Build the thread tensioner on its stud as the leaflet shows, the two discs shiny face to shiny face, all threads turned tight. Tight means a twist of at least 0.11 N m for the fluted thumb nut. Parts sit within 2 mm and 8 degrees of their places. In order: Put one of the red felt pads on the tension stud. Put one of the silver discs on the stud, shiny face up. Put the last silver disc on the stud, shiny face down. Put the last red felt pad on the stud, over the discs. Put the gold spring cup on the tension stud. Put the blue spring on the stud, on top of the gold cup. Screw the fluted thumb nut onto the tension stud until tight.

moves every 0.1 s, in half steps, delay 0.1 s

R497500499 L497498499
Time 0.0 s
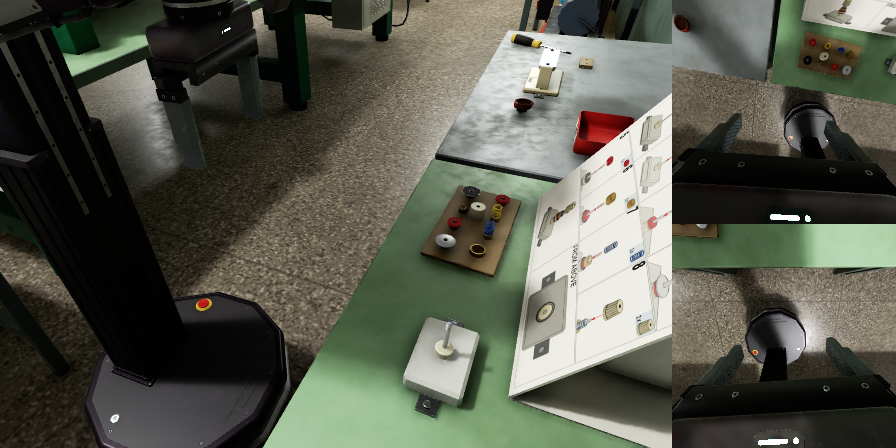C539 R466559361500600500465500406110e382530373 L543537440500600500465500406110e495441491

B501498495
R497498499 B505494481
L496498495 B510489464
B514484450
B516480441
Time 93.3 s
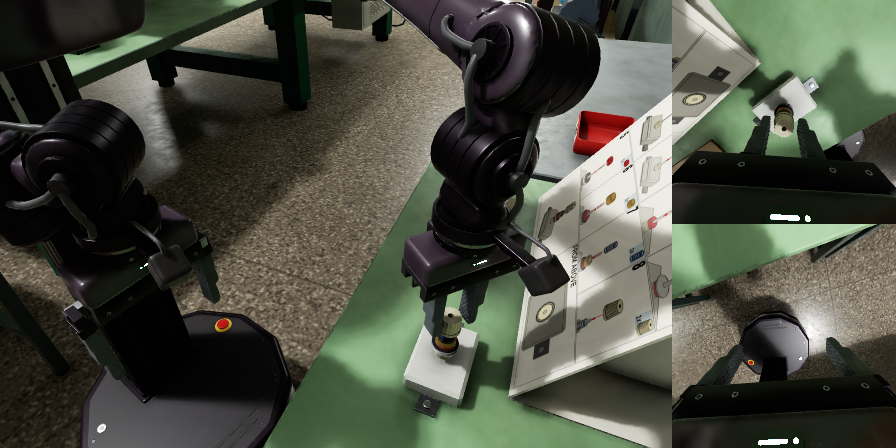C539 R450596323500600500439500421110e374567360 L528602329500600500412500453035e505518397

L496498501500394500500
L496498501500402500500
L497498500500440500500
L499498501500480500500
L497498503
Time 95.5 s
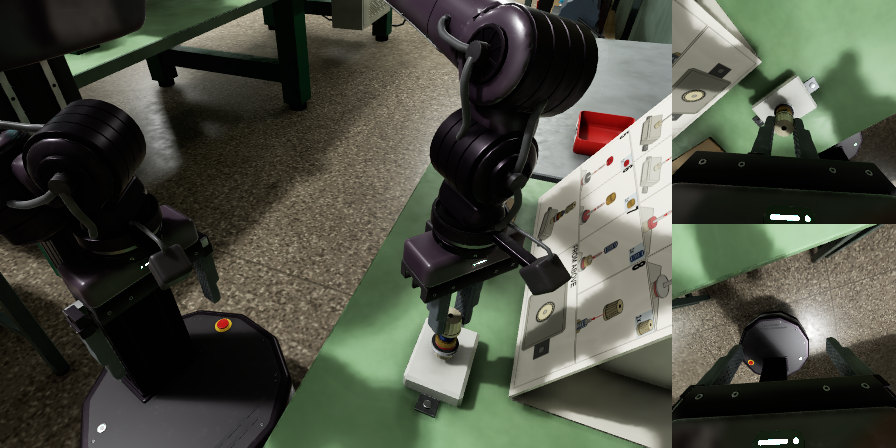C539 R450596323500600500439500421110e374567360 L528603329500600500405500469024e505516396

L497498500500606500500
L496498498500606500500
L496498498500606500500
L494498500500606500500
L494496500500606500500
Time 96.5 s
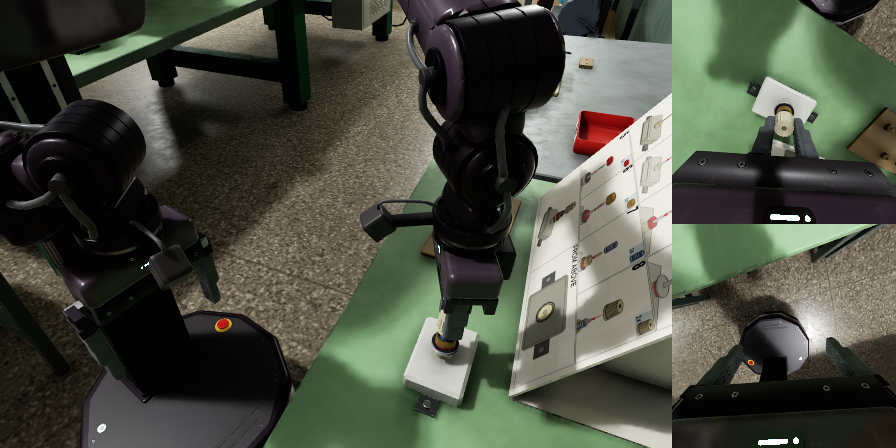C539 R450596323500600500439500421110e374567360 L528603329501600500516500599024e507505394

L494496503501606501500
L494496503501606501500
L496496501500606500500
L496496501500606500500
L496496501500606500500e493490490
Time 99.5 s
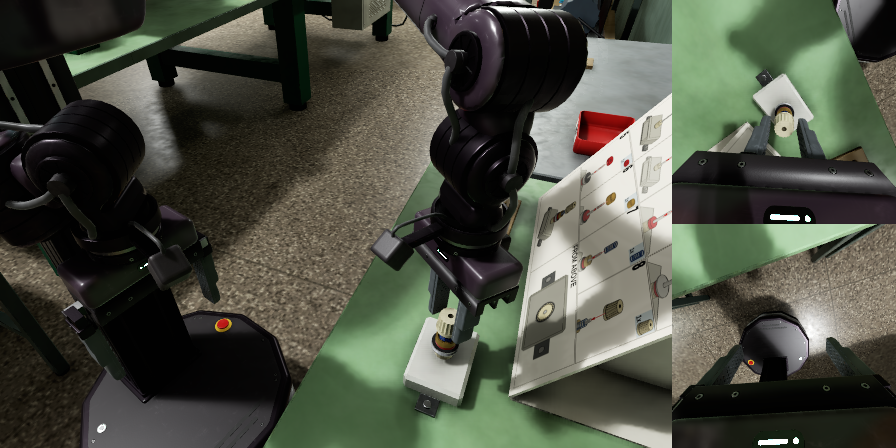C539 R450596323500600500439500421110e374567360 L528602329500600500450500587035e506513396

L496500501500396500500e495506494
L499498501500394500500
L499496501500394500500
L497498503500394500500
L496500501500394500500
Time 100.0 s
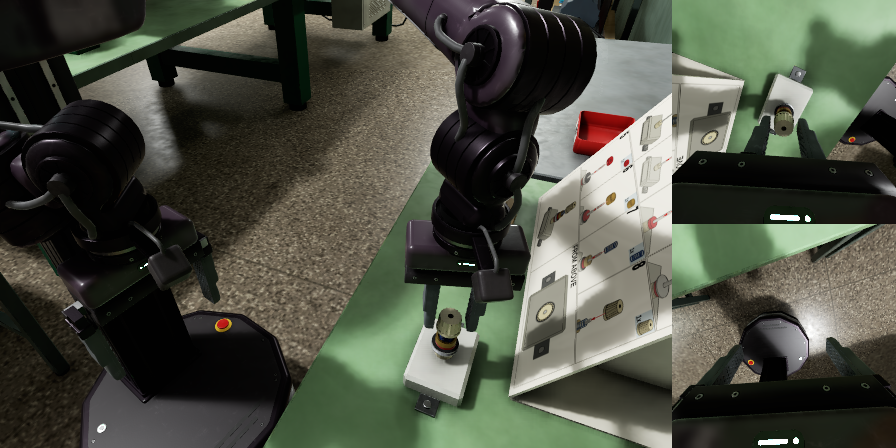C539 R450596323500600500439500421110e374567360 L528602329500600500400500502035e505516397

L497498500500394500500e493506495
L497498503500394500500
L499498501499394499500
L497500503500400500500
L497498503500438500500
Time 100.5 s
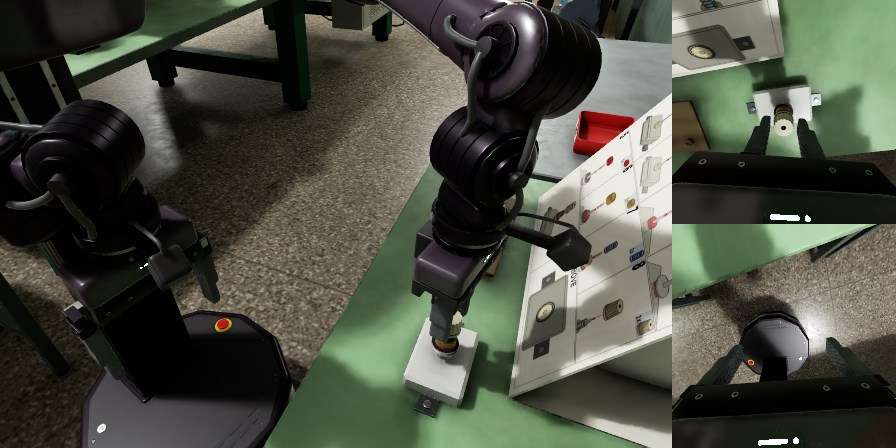C539 R450596323500600500439500421110e374567360 L528602329500600500446500416035e504520397

hold
L497498500
L497498500500500500483
hold
hold
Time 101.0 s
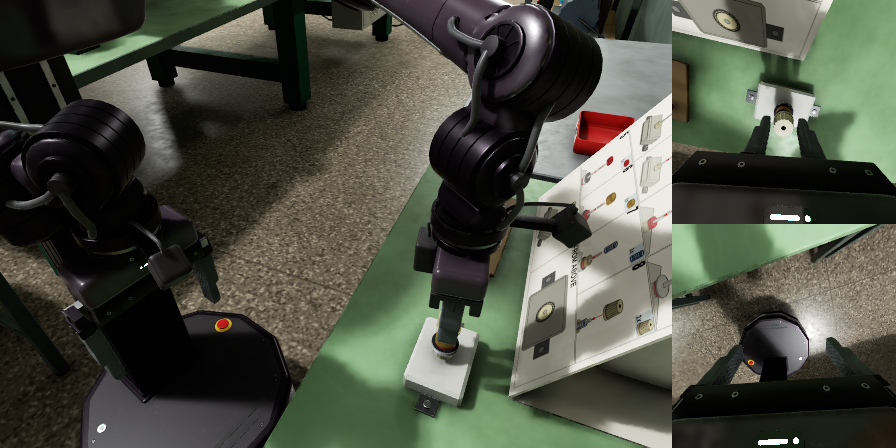C539 R450596323500600500439500421110e374567360 L528603329500600500471500404035e504521397

hold
hold
hold
hold
hold
L497498500500546500490
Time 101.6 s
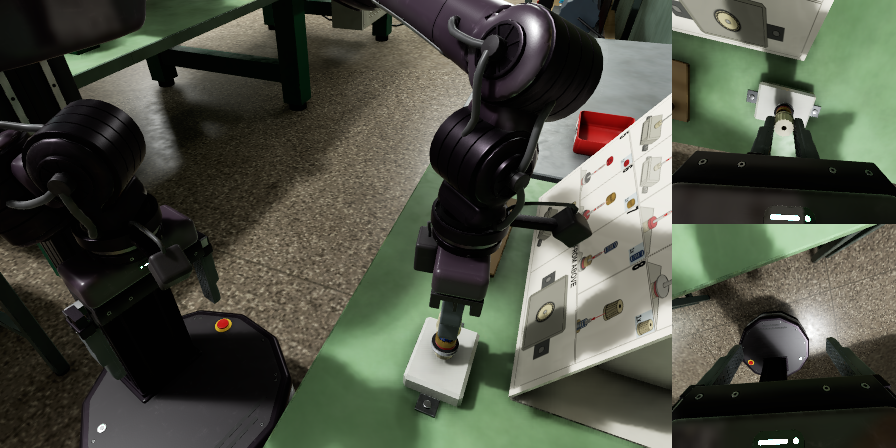C539 R450596323500600500439500421110e374567360 L528603329500600500471500404025e504521397

L497498500500592500500
L497498500500606500500
L497498500500606500500e507470493
L497498500500606500500e509458489
L497498500500606500500
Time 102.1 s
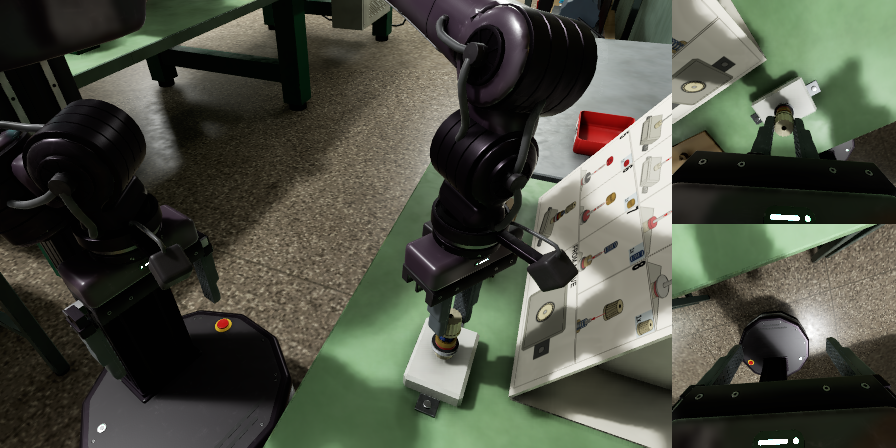C539 R450596323500600500439500421110e374567360 L528603329500600500409500459025e505517396

L497498500500606500500
L497498500500606500500
L496498501500606500500
L496498501500606500500
L496498501500606500500e501478489
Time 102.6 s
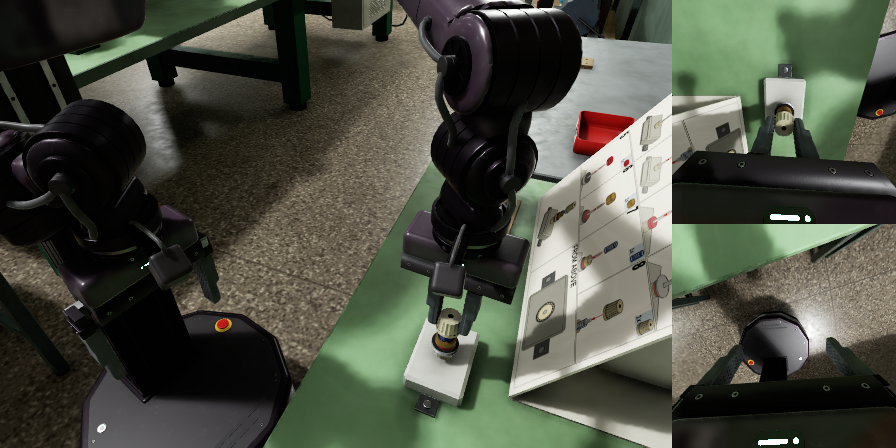C539 R450596323500600500439500421110e374567360 L528603329500600500418500557025e506511396

L496498501500606500500
L496498501500608500500
L496498501501606501500
L496498501501606501500
L496498501500606500500
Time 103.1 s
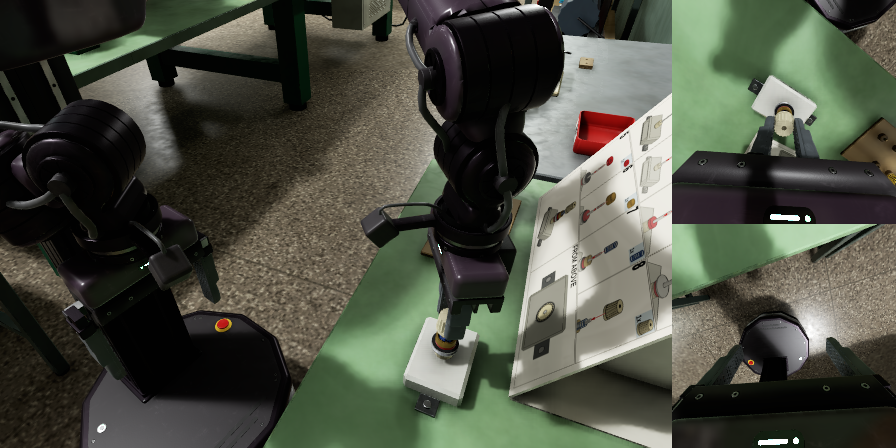C539 R450596323500600500439500421110e374567360 L528603329500600500506500600025e507505394

L496498501500606500500
L496496501500606500500
L496496501500606500500
L496496501500608500500
L496496501500608500500
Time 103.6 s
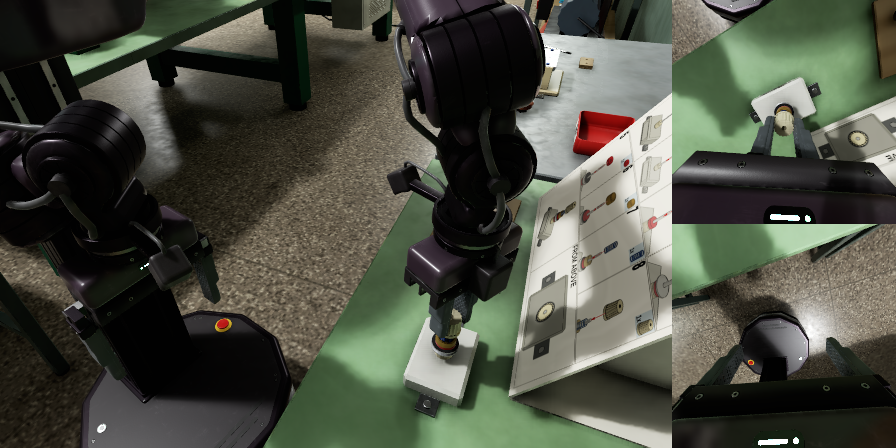C539 R450596323500600500439500421110e374567360 L528603329500600500588500547025e507499392

L496496501500606500500e493490490
L497496503500606500500e499502493
L497496503500606500500e497504497
L496498501500608500490e494504497
L496498501500600500490e496504496
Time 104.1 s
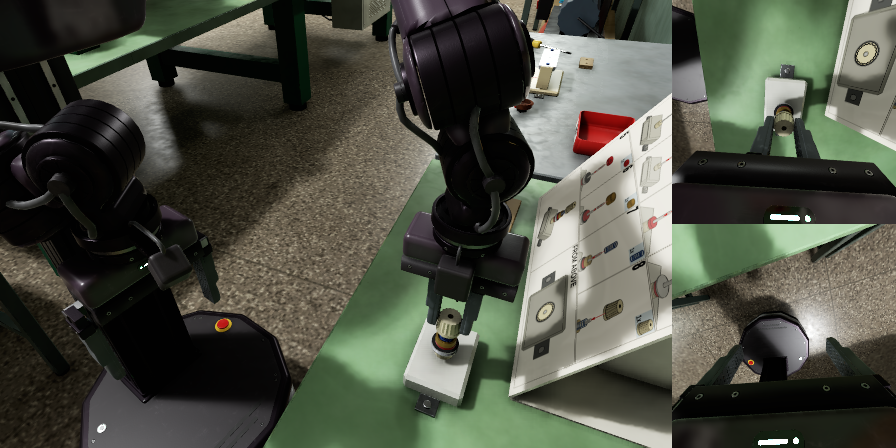C539 R450596323500600500439500421110e374567360 L528602329500600500586500449026e506496391

L497498503500562500490
L497500503500522500490
L497500503500504500490
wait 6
L497500503500502500515
hold
hold
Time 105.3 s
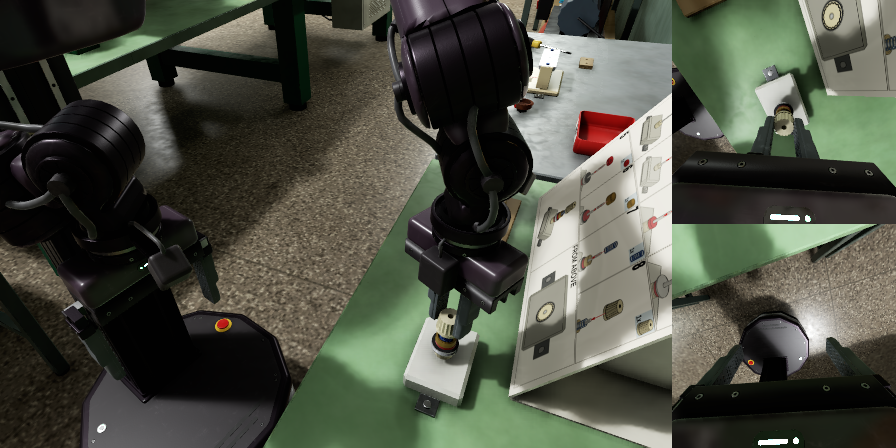C539 R450596323500600500439500421110e374567360 L528602329500600500561500421025e506495391

hold
L500496500500500500500
hold
L499490501500498500510
L499478501500494500500
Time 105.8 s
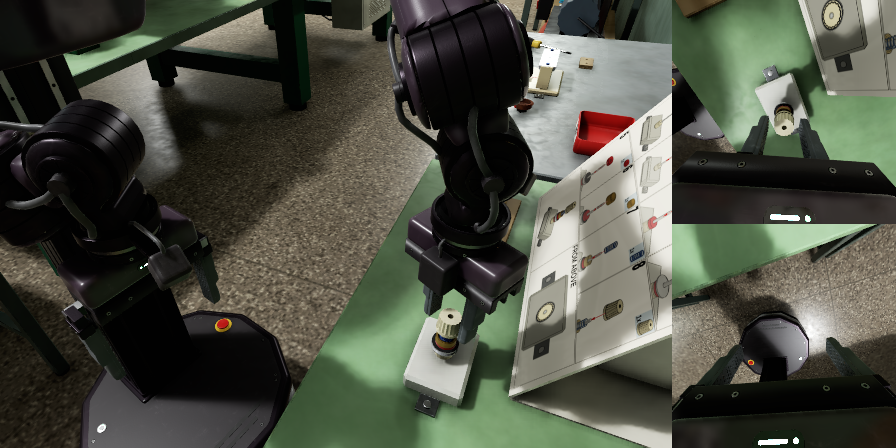C539 R450596323500600500439500421110e374567360 L528602329500600500561500420040e506495391

L497460503500490500500
L497446506500488500500
L496444522500490500500
L495450551500490500500
L494464573500490500500
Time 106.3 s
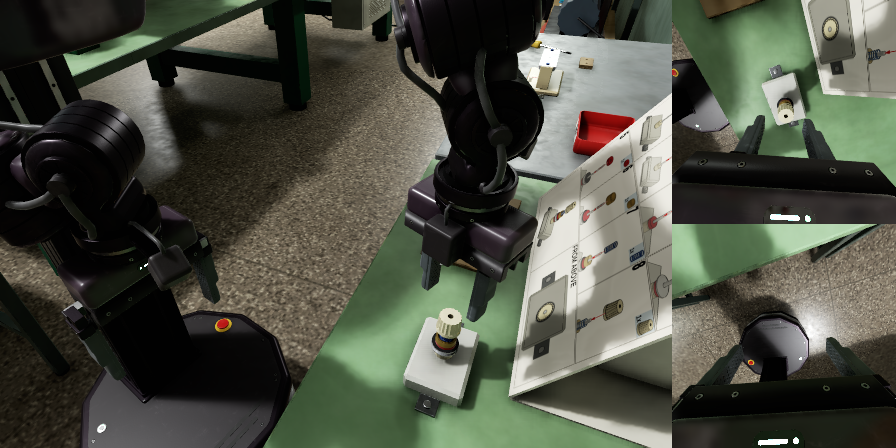C539 R450596323500600500439500421110e374567360 L527592331500600500567500426050e509489396

L492482583500490500500
L492494583500490500500
L492496575500490500500
L493496561501490501500
L494496546501490501500
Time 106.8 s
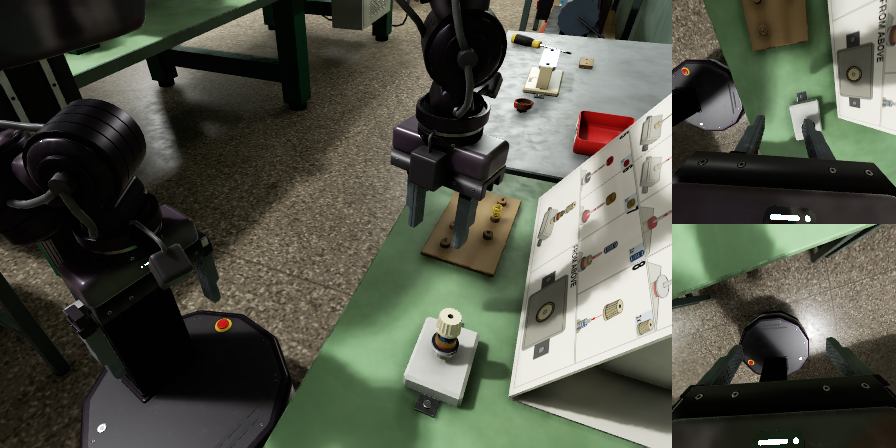C539 R450596323500600500439500421110e374567360 L526586352501600499574499433050e516483418

L494496529501492499500
L495498513
hold
hold
hold
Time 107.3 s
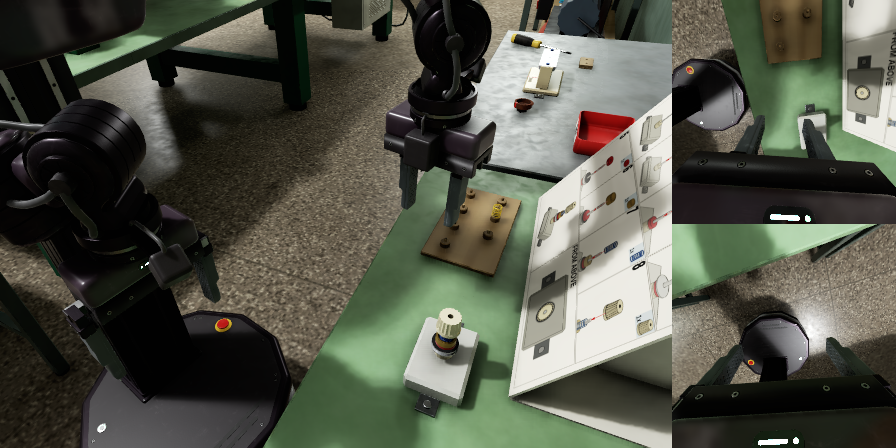C539 R450596323500600500439500421110e374567360 L525586359501600500578500437050e517483424

hold
hold
hold
hold
hold
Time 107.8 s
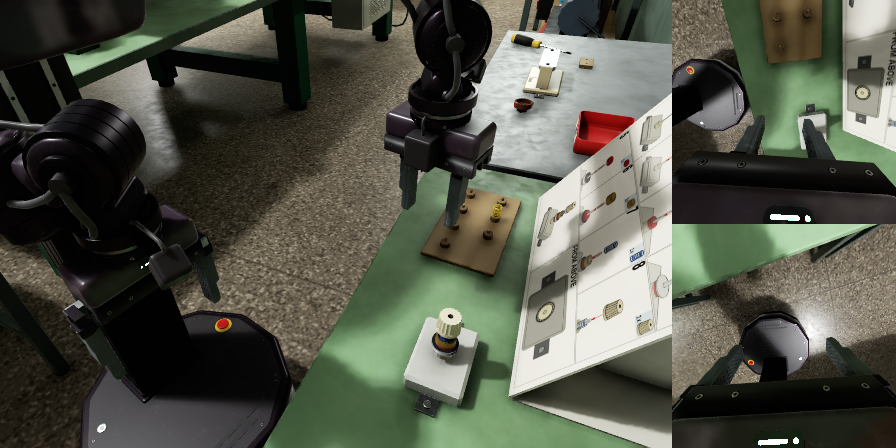C539 R450596323500600500439500421110e374567360 L525586359500600500578500437050e517483424

hold
hold
hold
hold
hold
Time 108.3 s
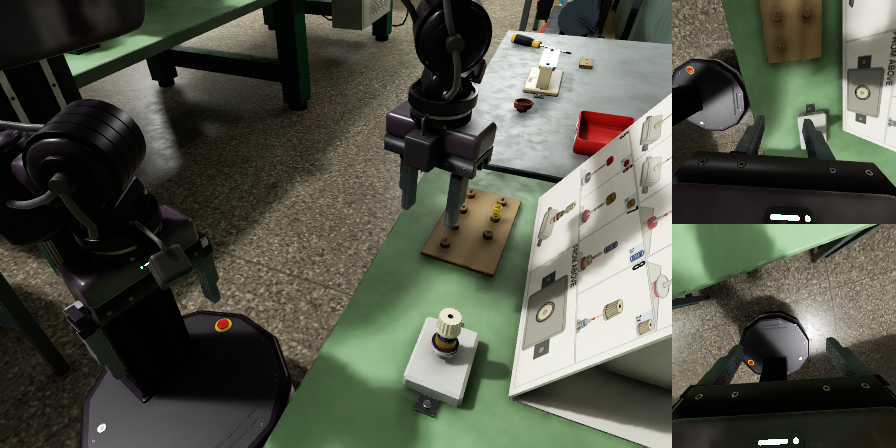C539 R450596323500600500439500421110e374567360 L525586359500600500577500437050e517483424

done
